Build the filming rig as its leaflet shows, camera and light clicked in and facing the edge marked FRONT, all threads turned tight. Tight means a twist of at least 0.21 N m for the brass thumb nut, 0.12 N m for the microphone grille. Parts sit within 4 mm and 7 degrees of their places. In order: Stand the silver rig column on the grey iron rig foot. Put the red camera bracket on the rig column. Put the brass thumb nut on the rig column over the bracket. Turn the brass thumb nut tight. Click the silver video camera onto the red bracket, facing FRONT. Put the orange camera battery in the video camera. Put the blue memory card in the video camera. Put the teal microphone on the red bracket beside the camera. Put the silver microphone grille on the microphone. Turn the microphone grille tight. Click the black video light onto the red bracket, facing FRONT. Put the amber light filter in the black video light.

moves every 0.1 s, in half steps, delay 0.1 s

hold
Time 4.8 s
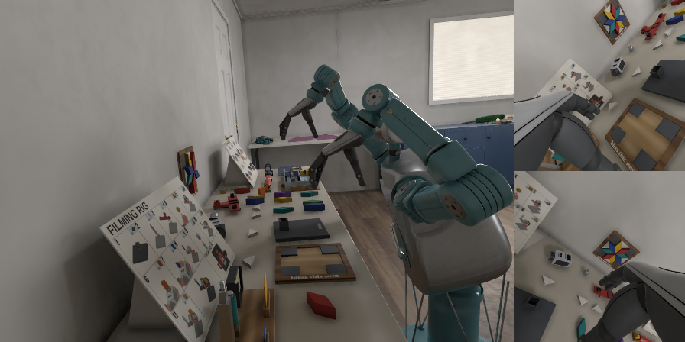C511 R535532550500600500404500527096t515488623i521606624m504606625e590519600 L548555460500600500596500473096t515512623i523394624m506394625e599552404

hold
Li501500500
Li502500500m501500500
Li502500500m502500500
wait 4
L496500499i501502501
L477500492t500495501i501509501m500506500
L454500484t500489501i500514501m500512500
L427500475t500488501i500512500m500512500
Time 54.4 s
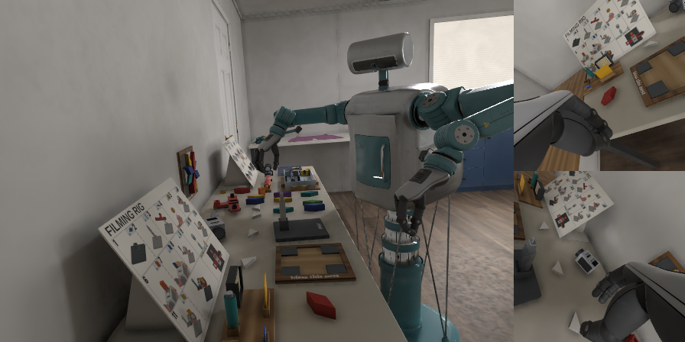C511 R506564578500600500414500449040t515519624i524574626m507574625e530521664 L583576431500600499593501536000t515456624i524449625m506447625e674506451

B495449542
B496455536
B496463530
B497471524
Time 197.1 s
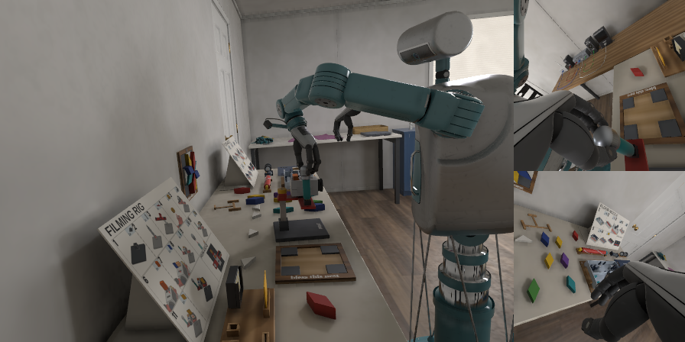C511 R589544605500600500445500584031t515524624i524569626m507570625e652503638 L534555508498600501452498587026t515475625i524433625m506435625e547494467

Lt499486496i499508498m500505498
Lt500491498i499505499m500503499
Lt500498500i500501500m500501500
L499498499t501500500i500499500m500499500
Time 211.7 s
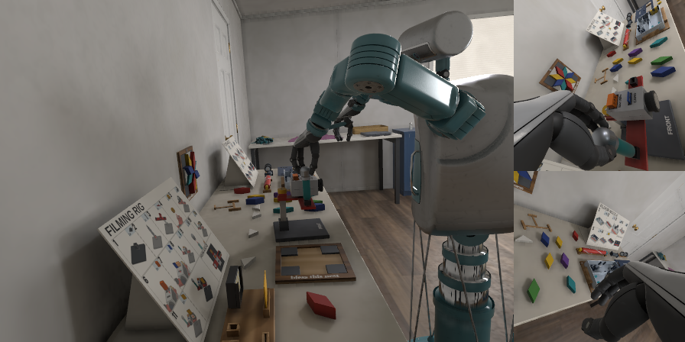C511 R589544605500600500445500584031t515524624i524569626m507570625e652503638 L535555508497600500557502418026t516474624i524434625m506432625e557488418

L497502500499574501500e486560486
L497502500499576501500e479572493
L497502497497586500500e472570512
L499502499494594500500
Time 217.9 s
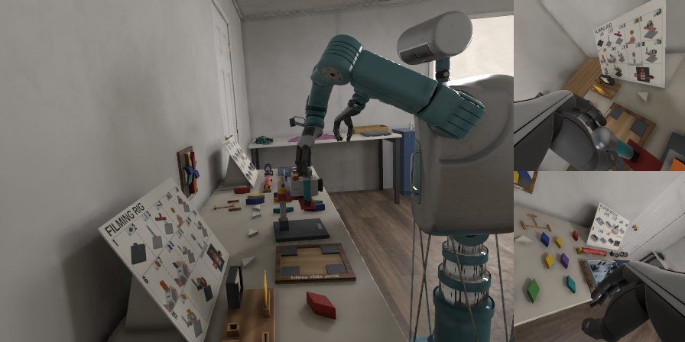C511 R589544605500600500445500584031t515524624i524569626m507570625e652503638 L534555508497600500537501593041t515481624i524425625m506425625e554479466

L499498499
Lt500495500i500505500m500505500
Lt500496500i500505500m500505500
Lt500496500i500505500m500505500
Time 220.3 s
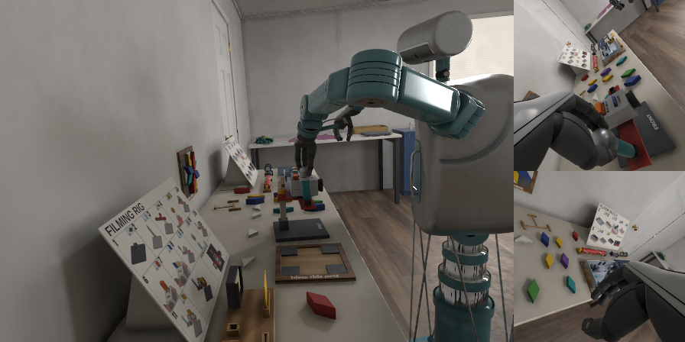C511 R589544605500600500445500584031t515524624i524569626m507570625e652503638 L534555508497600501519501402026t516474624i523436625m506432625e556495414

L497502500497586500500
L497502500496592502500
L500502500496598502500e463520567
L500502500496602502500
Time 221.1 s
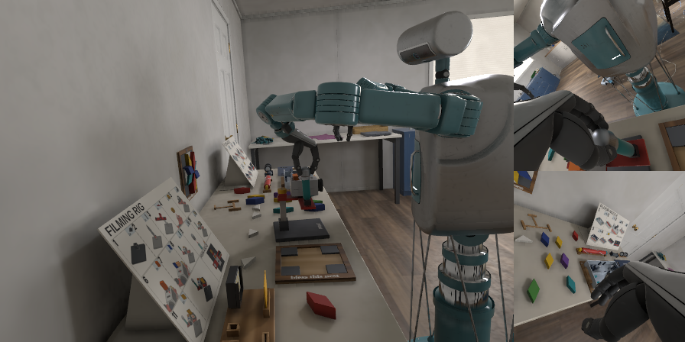C511 R588544605500600500445500584031t515524624i524569626m507570625e652503638 L534555508497600501411498455026t516474624i523436625m506432625e544505437

L500502500494570503500e494498564
L499502499496564504500t497479494
L497502500497556503500
L499502501499534501500t494479493
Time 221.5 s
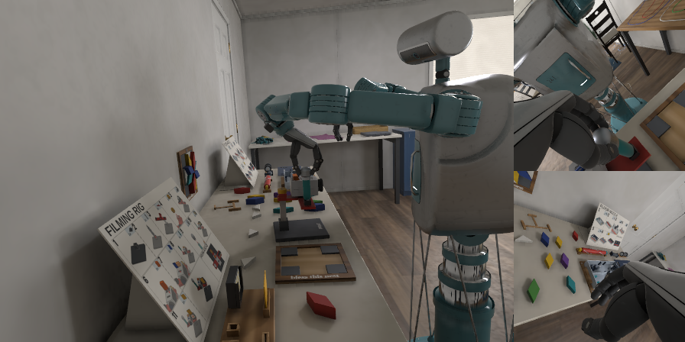C511 R589544605500600500445500584031t515524624i524569626m507570625e652503638 L534555507497600501401497514025t519474625i524435625m506433625e543506451

hold
L500500500499504501500
Lt492481494m500511496
hold
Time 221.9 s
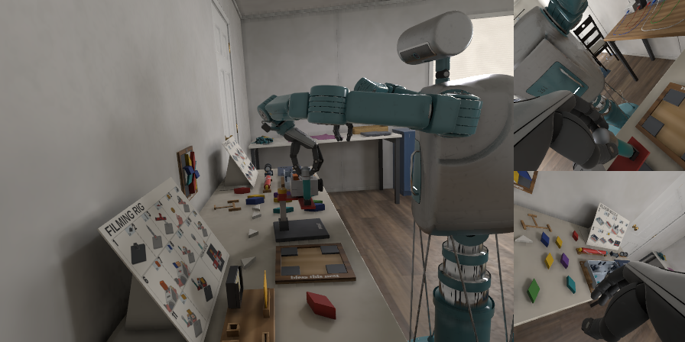C511 R589544605500600500445500584031t515524624i524569626m507570625e652503638 L534555507497600501403497524024t519473624i524435625m506432625e543506455

L499502501500494500500e501492499
L499502501501472501500
L497502500501458501500
L499502499500470500500
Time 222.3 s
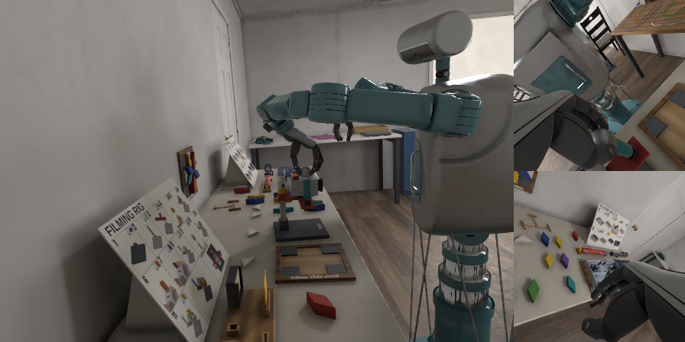C511 R589544605500600500445500584031t515524624i524569626m507570625e652502638 L534555508497600501401497511025t516473624i524436625m506431625e543505453

L499502501500488500500
L500502503
hold
Lt498486496i499505499m500510497
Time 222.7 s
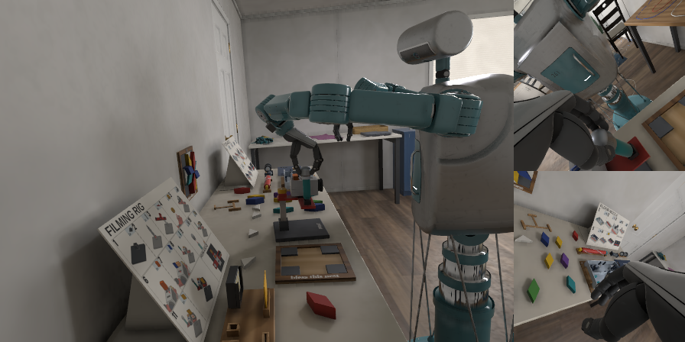C511 R589544605500600500445500584031t515524624i524569626m507570625e652503638 L534555508497600501400497501024t514473624i524436625m506431625e543505450

Lt499495499i500502500m500504499
L500500500t500501500i500499500m500499500
L500502500t500501500i500499500
L500500500t500501500i500498500m500498500
L500482500t500502500i500497500m500498500
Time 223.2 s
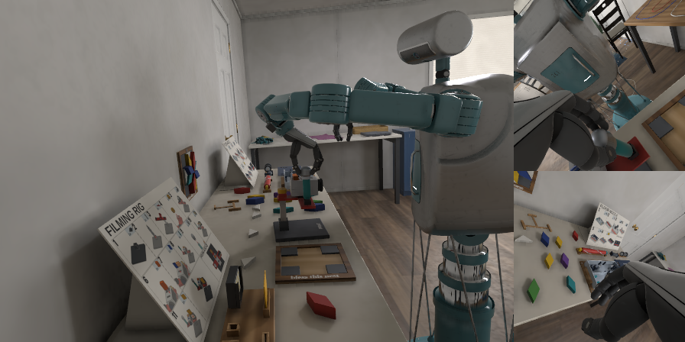C511 R589544605500600500445500584031t515524624i524569626m507570625e652503638 L534555508497600501400497502028t514475624i524435625m506429626e543505450

L500462500t500505500i500493500m500494500
L501452501t500509500i500489500m500491500
L503456500500494500500i500490500m500494500e506474497
L501474499500458500500m500498500e505482469
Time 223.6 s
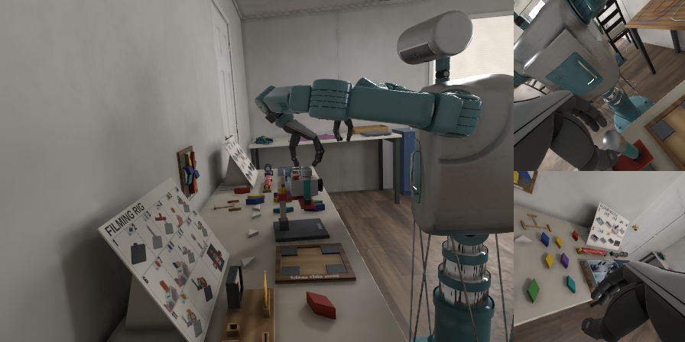C511 R589544605500600500445500584031t515524624i524569626m507570625e652503638 L534547508497600501400497501043t514481624i524426625m506422626e543503450

L500490500503418500500t501502500e508490430
L499498499504400498500e515496409
L500500497504396498500
L500500500504396498500
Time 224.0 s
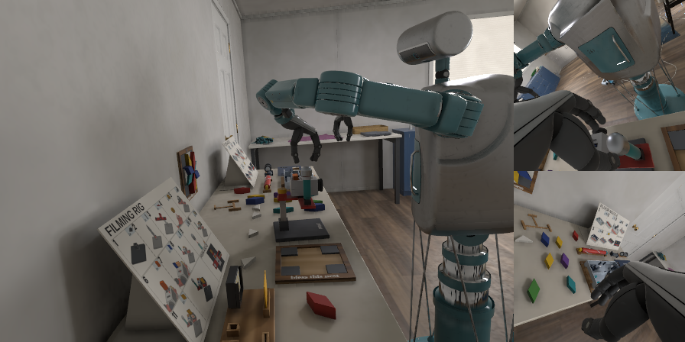C511 R588543605500600500445500584031t515524624i524569626m507570625e652503638 L534545507497600500416497446048t515484624i524422625m506421626e545500438

L500502500506396500500e536488413
L500500500504396501500
L500498500504404498500
L501498501504440498500
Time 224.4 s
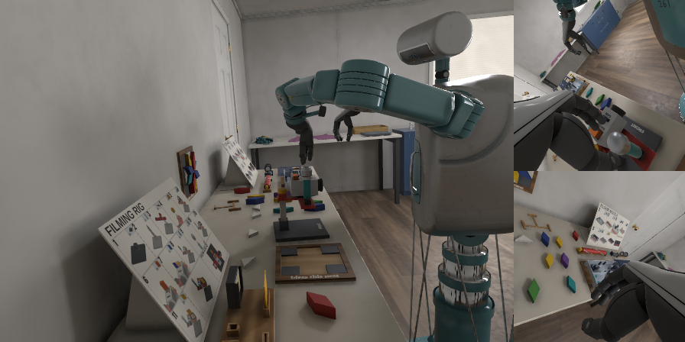C511 R589544605500600500445500584031t515524624i524569626m507570625e652503638 L534545507496600500477499403048t515485624i524422625m506421626e552497420

L501500501503478500500e511488488
hold
hold
L486488495500494500500t500497500i500503500m500504499
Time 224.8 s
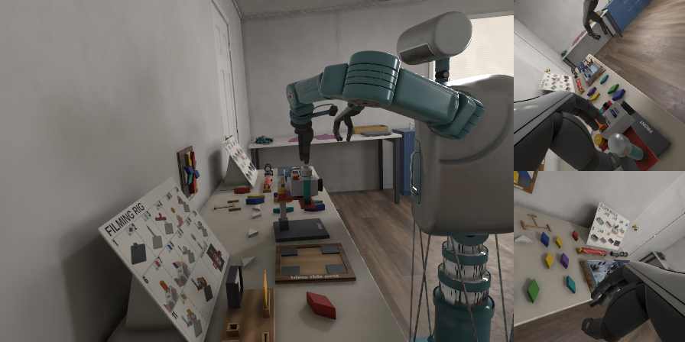C511 R588544605500600500445500584031t515524624i524569626m507570625e652503638 L535545508497600501495501400048t515485624i524422625m506421626e556495416

L467480488499484499500t500496500i500501500m500502499
L440488479499474499500t500490499i499505500m500505499
L417506471500468500500t500499500i500501500m500501500
L404522467500466500500t500493499i500505500m500504500
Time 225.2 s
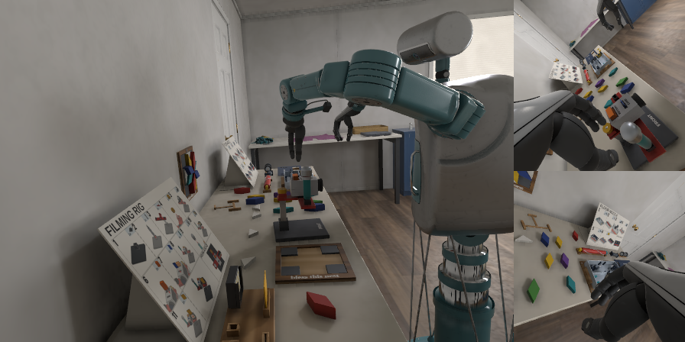C511 R589544605500600500445500584031t515524624i524569626m507570625e652503638 L525543505497600500508500400038t515478624i523425625m506425625e556494415

L400530466500464500500t500503500i501500500m500500501e493506507
L402532467500464500500
L403532466500464500500i500499500m500499500
L409534460500462500500
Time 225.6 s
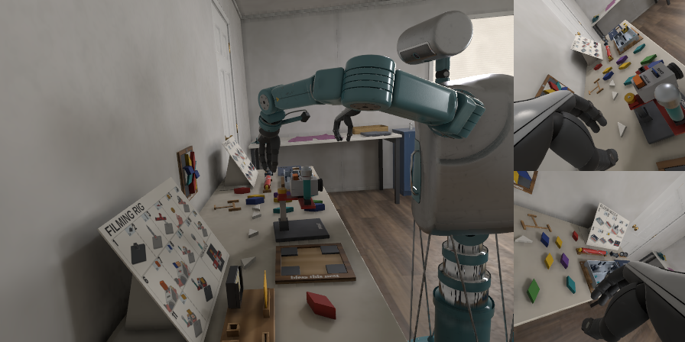C511 R588544605500600500445500584031t515524624i524569626m507570625e652503638 L507548498498600500531500405038t515479624i524426625m506426626e555496417

L414534454499462501500
L424534447499462501500
L434534442500462500500e499504501
L445534433501462501500
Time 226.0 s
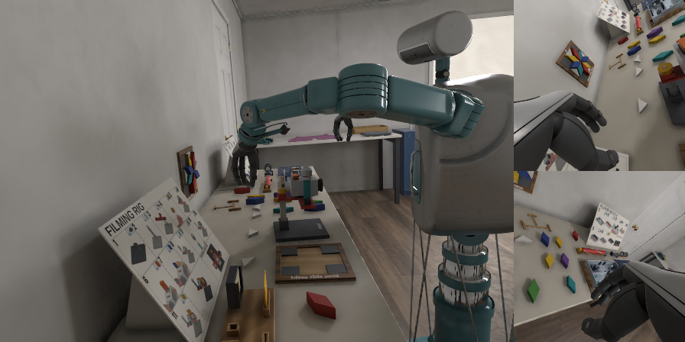C511 R588544605500600500445500584031t515524624i524569626m507570625e652503638 L487556487499600499559499419040t515481624i524426625m506426625e552500419

L454532429500462503500
L466534420500462500500e511524471
L475532416500462500500e513528463
L486534407500464500500e523526456
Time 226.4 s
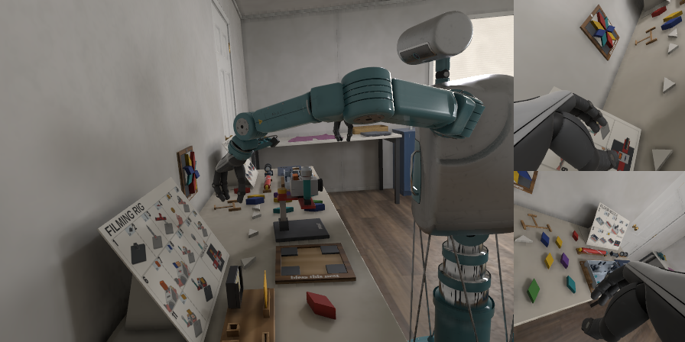C511 R589544605500600500445500584031t515524624i524569626m507570625e652503638 L477563471500600499579500439040t515481624i524426625m506426625e553502416

L496530402500464500500e529518455
L503534398500464500500e533526451
L508532399500464500500e537530452
L509534401500464500500
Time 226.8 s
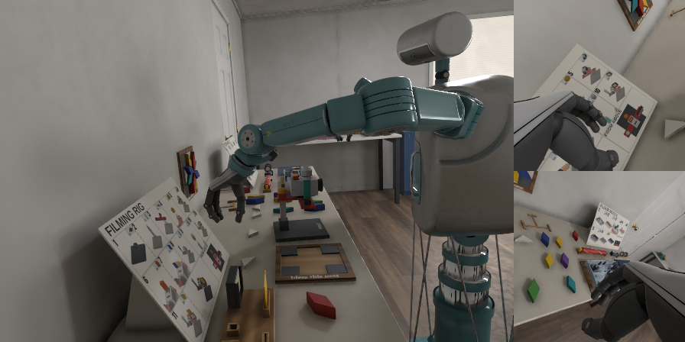C511 R589544605500600500445500584031t515524624i524569626m507570625e652503638 L477570450500600500593500463040t515481624i524426625m506426625e559508406

L510532402500466500500
L509538409500468500500
L507542421500472500500
L506544442500478500500
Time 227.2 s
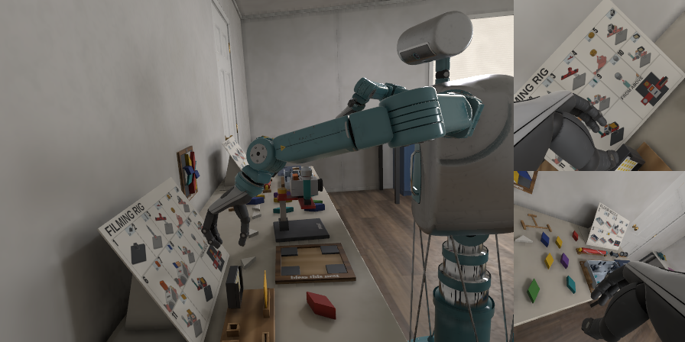C511 R589544605500600500445500584031t515524624i524569626m507570625e652503638 L479578430500600500599500487040t515481624i524426625m506426625e567513397

L505542463499486499500
L501526482
L500510494500498500500
hold
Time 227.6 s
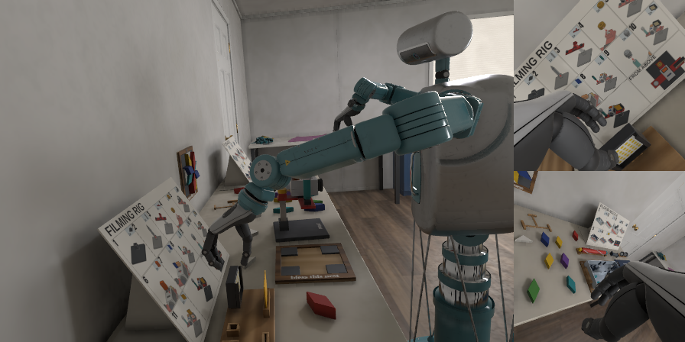C511 R589544605500600500445500584031t515524624i524569626m507570625e652503638 L479585423501600500600499495040t515481624i524426625m506426625e568516396

hold
L499514501
L499530501
L499536501
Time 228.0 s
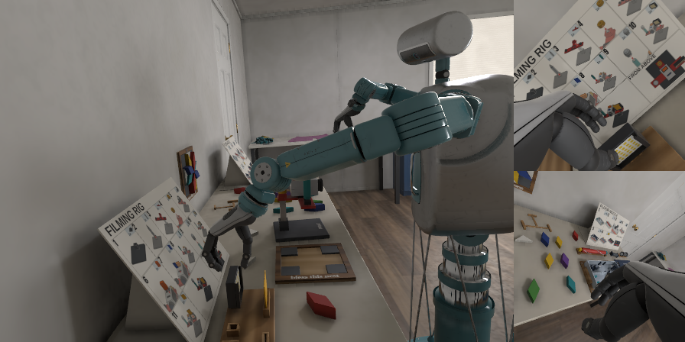C511 R589544605500600500445500584031t515524624i524569626m507570625e652503638 L479587423500600500600500496040t515481624i524426625m506426625e568516396

L499534501499500501500
L499528501
L500522500
L500512500
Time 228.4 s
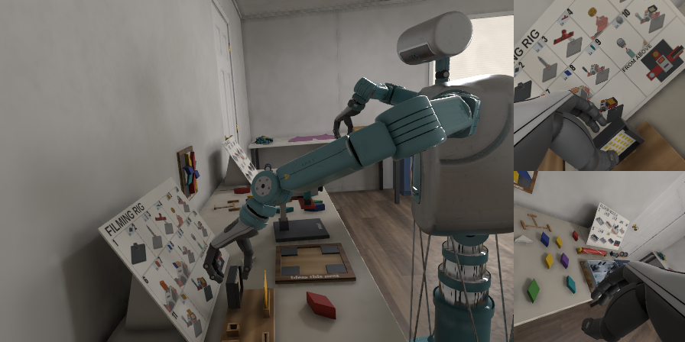C511 R588544605500600500445500584031t515524624i524569626m507570625e652503638 L479594423500600499600500496040t515481624i524426625m506426625e566517397

L500506500
hold
hold
Lt500498500i500503500m500503500
Lt500495500i500505500m500505500
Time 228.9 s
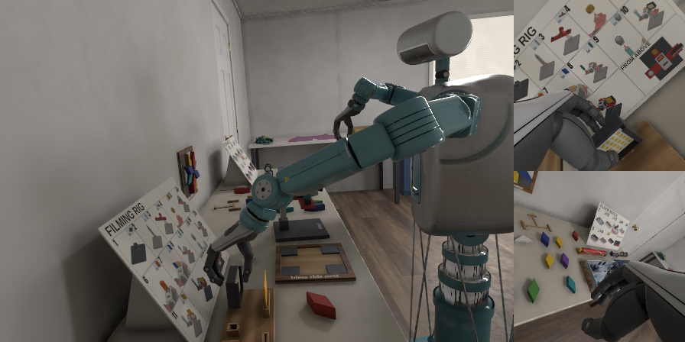C511 R588544605500600500445500584031t515524624i524569626m507570625e652503638 L479595423500600499600500496040t515481624i524426625m506426625e566518398

Li500505500
Lt500496500i500505500m500505500
Lt500497500i500505500m500505500
Lt500497500i500505500m500505500
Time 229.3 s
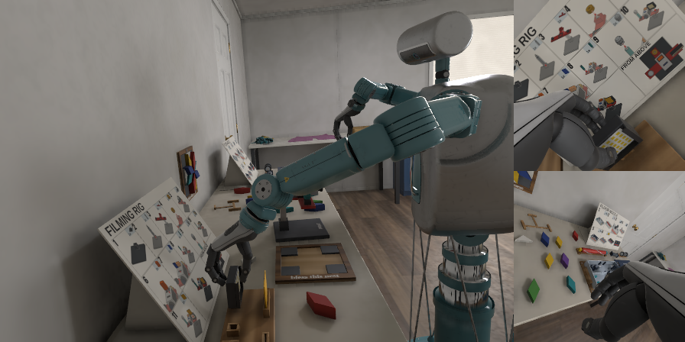C511 R588544605500600500445500584031t515524624i524569626m507570625e652503638 L479595423500600499600500496030t515476624i524432625m506431625e566518398

Lt500497500i500505500m500505500
Lt500497500i500505500m500505500
Lt500497500i500505500m500505500
Lt500496500i500505500m500505500
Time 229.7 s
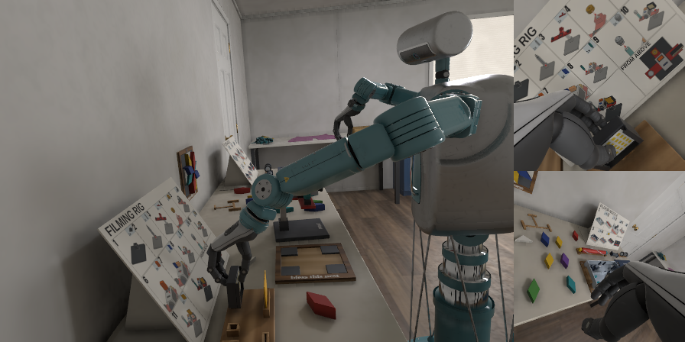C511 R588544605500600500445500584031t515524624i524569626m507570625e652503638 L479595423500600500600500496019t515473624i524438626m506438625e566518398

Lt500501500i500501500m500505500
Lt500492498i499504498m500503498
Lt501482495i498508497m500506496
Lt502474491i498511496m499509495
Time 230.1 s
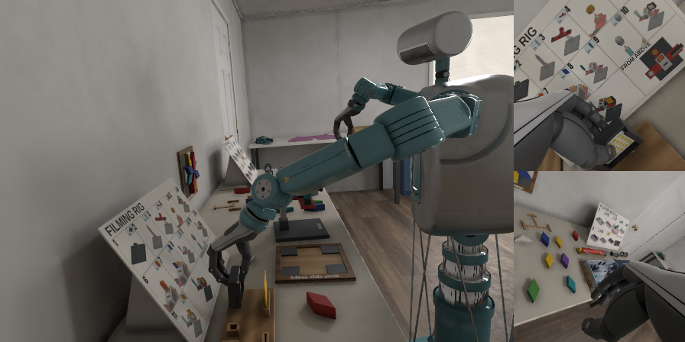C511 R588544605500600500445500584031t515524624i524569626m507570625e652503638 L479595423500600499600500496016t515472624i524441625m506441625e566518398

L500498500
L500490500i498513496m499511495
L500480500
L500472500m500512495
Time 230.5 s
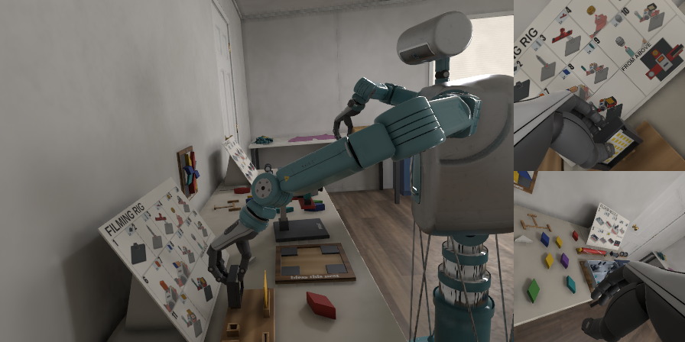C511 R588544605500600500445500584031t515524624i524569626m507570625e652503638 L479594423500600500600500496014t515470624i524441626m506440625e566518398

L501466501
L502448504
L503428508
L508410521
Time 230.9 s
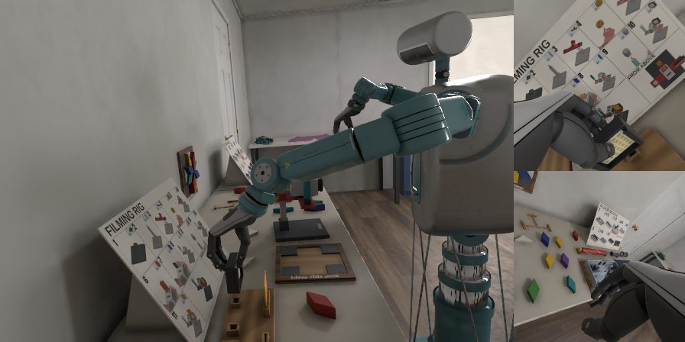C511 R588544605500600500445500584031t515524624i524569626m507570625e652503638 L479584423500600500600500496014t515470624i524441626m506441625e568516396

L512400531
L515394536
L516394538
L519398546
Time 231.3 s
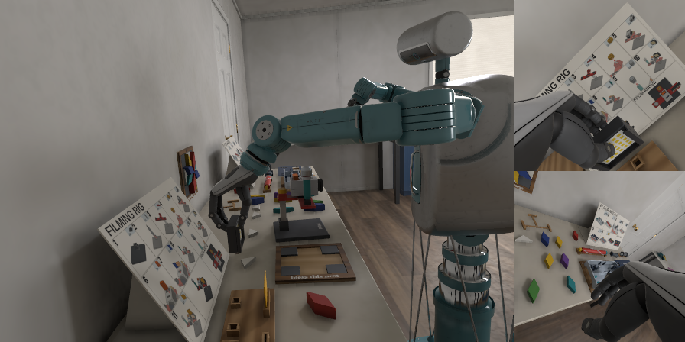C511 R588544605500600500445500584031t515524624i524569626m507570625e652503638 L482563430499600499600501496014t515470624i524441626m506441625e570513394

L523404555e490470513
L527416567e488466516
L533430581500498500500e484466520
L538450591e478470526
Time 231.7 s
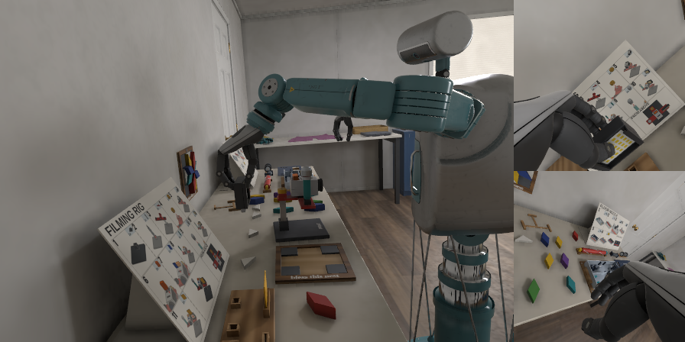C511 R588544605500600500445500584031t515524624i524569626m507570625e652503638 L487544443499600499600501496014t515470624i524441626m506441625e569507396

L539464598e477468530
L541480602e473468537
L544490605501500501500
L544496605
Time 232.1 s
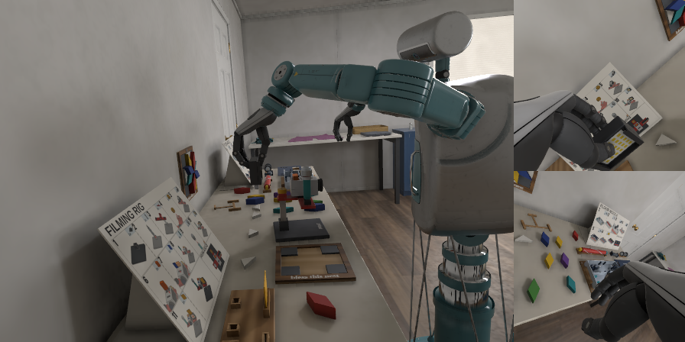C511 R588544605500600500445500584031t515524624i524569626m507570625e652503638 L496537464499600499600501497014t515470624i524441626m506441625e564500402

L544500605
L544500605e466468564
L544500605e469464570
L545500604e471468577
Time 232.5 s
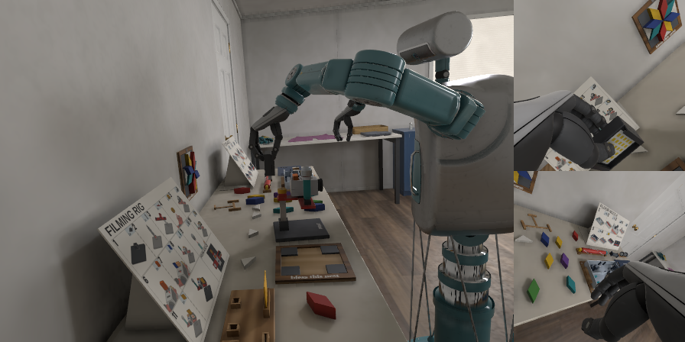C511 R588544605500600500445500584031t515524624i524569626m507570625e652503638 L506537486498600500600502497014t515470624i524441626m506441625e557495414

L545502604e472472587
L544500605503498500500e477474591
L544498605e482476594
L544502605e487482598
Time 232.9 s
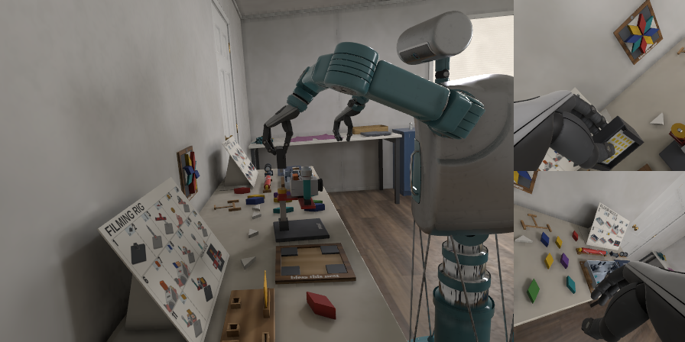C511 R588544605500600500445500584031t515524624i524569626m507570625e652503638 L515537509498600501600502498014t515470624i524441626m506441625e551488432

L544504605t503477492i497513495e492486601
L542508604e497494602
L543514602501500501500e504498603
L543528599e508506604
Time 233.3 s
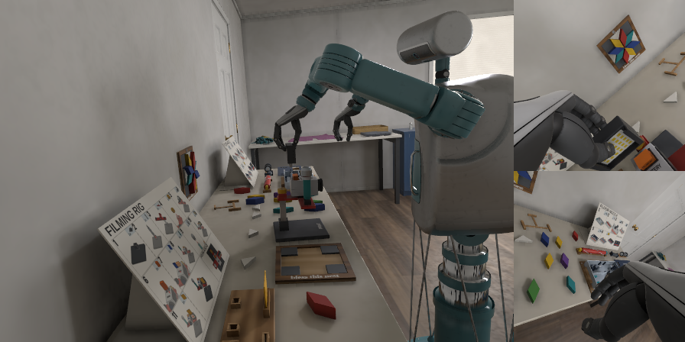C511 R588544605500600500445500584031t515524624i524569626m507570625e652503638 L525538531498600501600502498014t515470624i523441626m506441625e549485454

L540540597
L535556585501500501500
L529568571
L518568545
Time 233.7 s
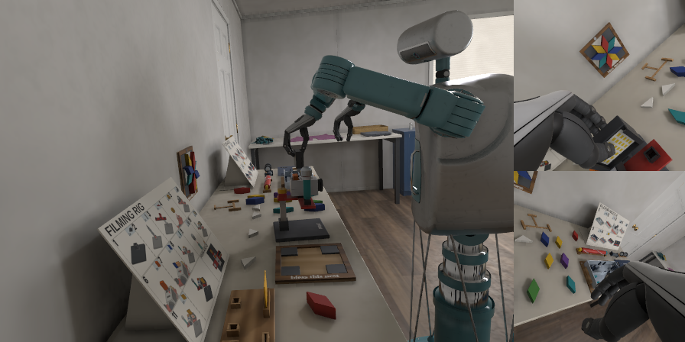C511 R589544605500600500445500584031t515524624i524569626m507570625e652502638 L533548551498600501600502498014t516470624i523441626m506441625e551489475

L510556521
L503532506
hold
L500500500
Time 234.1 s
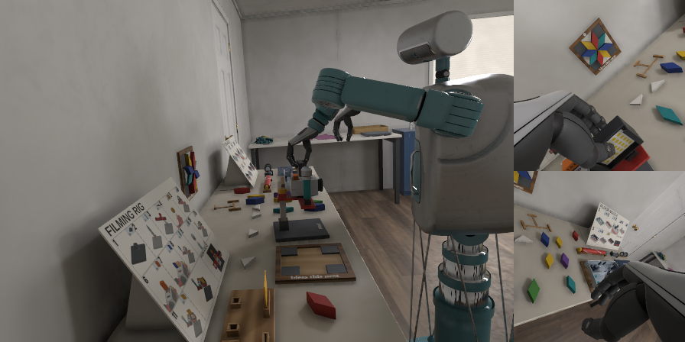C511 R588544605500600500445500584031t515524624i524569626m507570625e652503638 L535558555498600501600502498014t516470624i523441626m506441625e552495483

hold
L499500499
L499506499e501498501
L496510499499502501500e501498501
L497514500
L499514501
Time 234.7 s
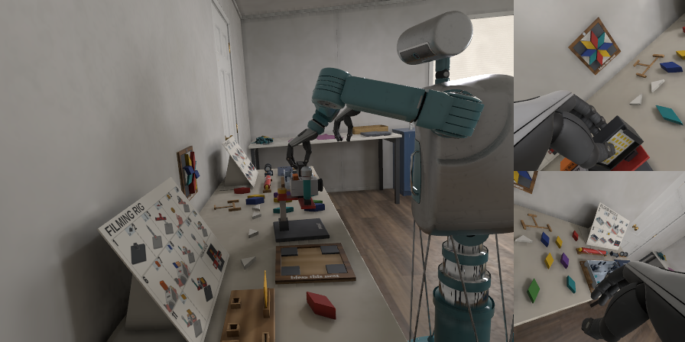C511 R589544605500600500445500584031t515524624i524569626m507570625e652503638 L535560555497600501600503498014t516470624i523441626m506441625e552495483

L500518503
L502520504497500500500
L502520504494500500500
L502520504
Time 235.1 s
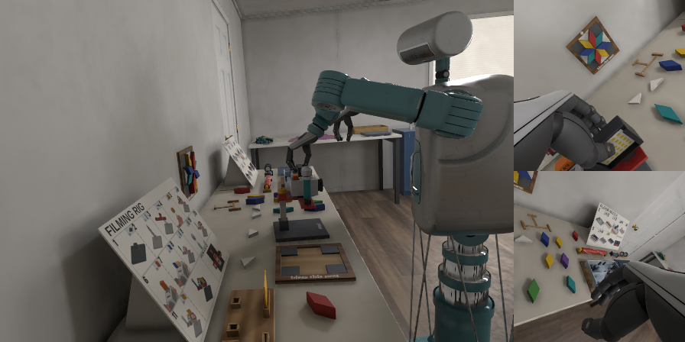C511 R589544605500600500445500584031t515524624i524569626m507570625e652503638 L534563556497600500600503497014t516470624i523441626m506441625e552497484

L501514501497500500500
hold
hold
hold
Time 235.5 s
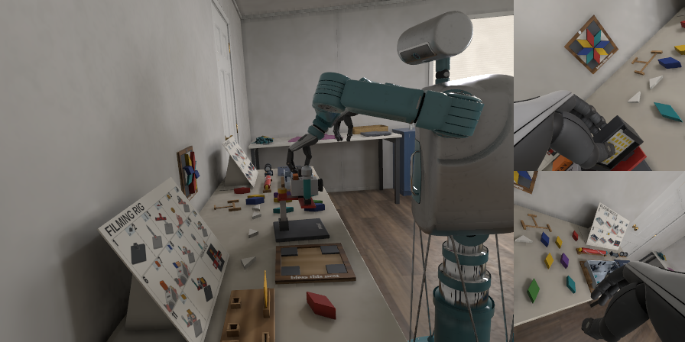C511 R589544605500600500445500584031t515524624i524569626m507570625e652503638 L535564557496600498600504497014t516470624i523441626m506441625e552498486

L500510494504500498500
L500510492508500497500
L500518494504500498500
L501526499499500499500
